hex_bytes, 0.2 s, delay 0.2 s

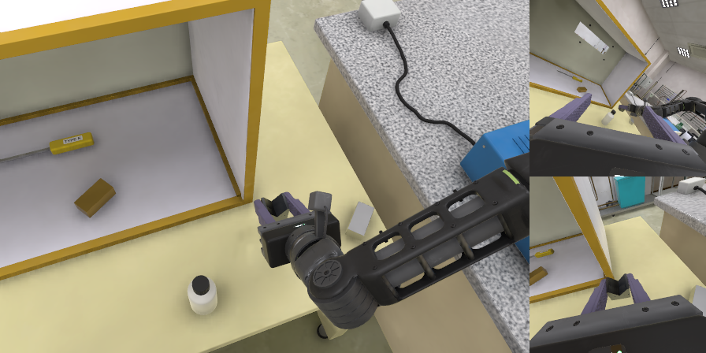R 61 686 355, -25 61 75, 95 0 32, 41. L -208 506 -65, 24 7 97, 89 -42 -18, 110. Camera 771, 6 86 51, 100 -7 0

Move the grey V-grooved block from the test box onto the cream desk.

7AA95188577C81485CB7D800800800800800800000
